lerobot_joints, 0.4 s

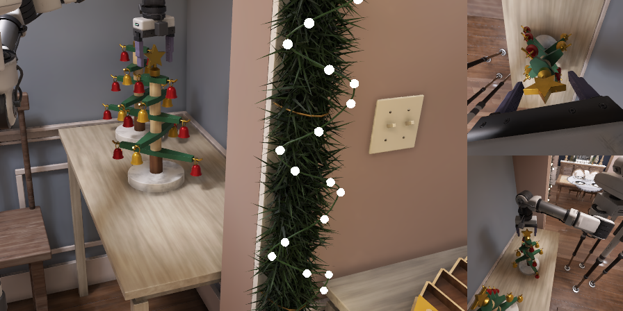R joints -54 115 84 85 65 97 -117, 772 71 386, 1 -1 -100, 99 -11 1, 88. Torso joints 672. Base. Camera -274 -1118 800, 70 59 -41, 66 -75 4
{"j1.pos": -54.4, "j2.pos": 114.6, "j3.pos": 83.6, "j4.pos": 85.2, "j5.pos": 65.5, "j6.pos": 97.2, "j7.pos": -117.3, "grip.pos": 80, "t1.pos": 671.8, "forward.pos": 0.0, "left.pos": 0.0, "turn_left.pos": 0.0}

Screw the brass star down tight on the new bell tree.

{"j1.pos": -54.2, "j2.pos": 116.1, "j3.pos": 85.2, "j4.pos": 84.9, "j5.pos": 64.1, "j6.pos": 96.3, "j7.pos": -158.8, "grip.pos": 44, "t1.pos": 671.6, "forward.pos": 0.3, "left.pos": 0.1, "turn_left.pos": 0.0}
